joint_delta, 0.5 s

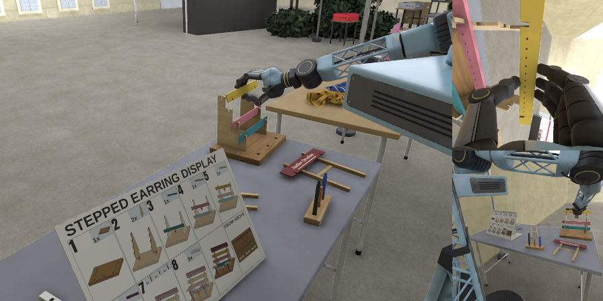R joints 53 99 66 88 -47 -4 -50, 951 11 246, 76 54 -36, 30 20 93, 27, tips 0 -26 175, 30 24 178, 0 24 178, -30 24 178. Torso joints 793. Base. Camera -296 690 662, 81 -39 -44, -43 -90 1

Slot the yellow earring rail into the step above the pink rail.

R494541521473475510486485t500521492i500487496m500489496r500486495 B500500500
